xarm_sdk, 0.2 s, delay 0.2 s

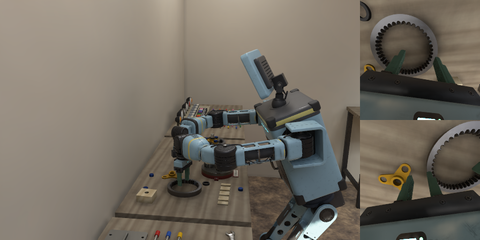R 585 -88 70, 0 0 -100, -32 95 0, 32. L 564 60 69, -1 0 -100, 47 88 0, 66. Base. Camera 536 1719 831, 3 -97 -26, -100 -2 -1
right.set_servo_cartesian([584.6, -88.1, 69.5, -179.9, -0.1, -161.1])
right.set_gripper_position(246)
left.set_servo_cartesian([564.3, 59.8, 69.4, -179.8, -0.5, 152.2])
left.set_gripper_position(508)
base.move(0.0, 0.0, 0.0)

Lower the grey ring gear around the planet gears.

right.set_servo_cartesian([576.0, -62.9, 53.1, -179.9, -0.2, -168.3])
left.set_servo_cartesian([594.7, 91.6, 47.8, -179.9, -0.3, 155.8])
base.move(0.1, 0.0, 0.0)
